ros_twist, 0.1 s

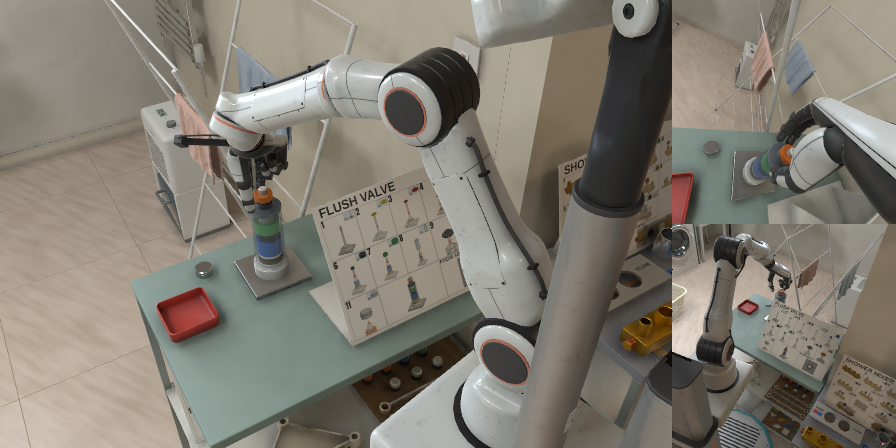R 736 2 238, 1 1 -100, 73 -68 0, 49, tips 21 32 176, 34 100 178, 9 105 178, -14 57 94, -30 56 84. Base. Camera -233 575 1035, 60 -50 -62, -65 -76 -3

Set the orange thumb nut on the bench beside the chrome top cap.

twist: {linear: {x: 0.028, y: -0.007, z: 0.001}, angular: {x: 0.00, y: 0.00, z: 0.00}}
gripper: {position: 0.048}
thumb: {thumb_x: 0.000, thumb_y: 0.000, thumb_z: 0.000}
index: {index_x: 0.000, index_y: 0.000, index_z: 0.000}
middle: {middle_x: 0.000, middle_y: 0.000, middle_z: 0.000}
ring: {ring_x: 0.000, ring_y: 0.000, ring_z: 0.000}
little: {little_x: 0.000, little_y: 0.000, little_z: 0.000}
cmd_vel: {linear: {x: 0.000, y: 0.000}, angular: {z: 0.00}}
